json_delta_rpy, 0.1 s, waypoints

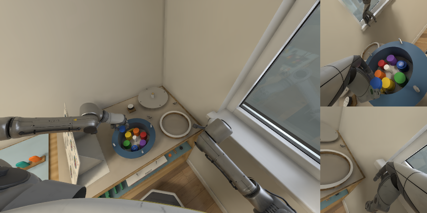R 501 -205 1013, 0 0 -100, 93 -37 0, 42, tips 12 11 134, 16 91 135, 7 47 80, -11 44 71. L 476 301 976, 8 4 -100, -42 91 1, 20, tips 14 -25 134, 16 -73 135, 7 -48 67, -11 -47 60. Base. Camera 131 13 1628, 65 9 -76, 14 -99 0

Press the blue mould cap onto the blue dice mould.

{"right": {"position": {"x": 0.3, "y": 0.0, "z": -0.1}, "rotation": {"roll": -0.2, "pitch": 0.1, "yaw": 0.0}, "thumb": {"thumb_x": 0.2, "thumb_y": 0.1, "thumb_z": 0.0}, "index": {"index_x": 0.7, "index_y": 0.1, "index_z": 0.0}, "middle": {"middle_x": 0.0, "middle_y": 0.0, "middle_z": 0.1}, "ring": {"ring_x": 0.0, "ring_y": 0.4, "ring_z": -0.5}}, "left": {"position": {"x": -21.8, "y": -23.2, "z": -3.7}, "rotation": {"roll": -0.6, "pitch": 0.4, "yaw": -3.3}, "grip": 0.05, "thumb": {"thumb_x": 1.6, "thumb_y": -20.9, "thumb_z": -5.4}, "index": {"index_x": 4.0, "index_y": 21.6, "index_z": -6.4}, "middle": {"middle_x": 0.0, "middle_y": 0.1, "middle_z": 0.4}, "ring": {"ring_x": 0.0, "ring_y": 0.7, "ring_z": 0.1}}, "base": {"forward": 0.0, "left": 0.0, "turn_left": -0.1}}
